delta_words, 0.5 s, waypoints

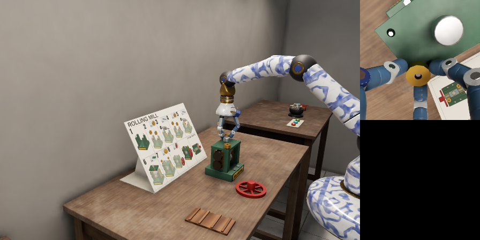R 211 441 1262, 0 100 -6, -99 0 13, 28, tips 0 -26 146, 19 11 147, -16 10 147. Base. Camera 1402, 0 28 96, 100 -1 0

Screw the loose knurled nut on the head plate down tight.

R right 2 cw 61 tipright 4 close 20t500516493i479488488m519488488 B500500500
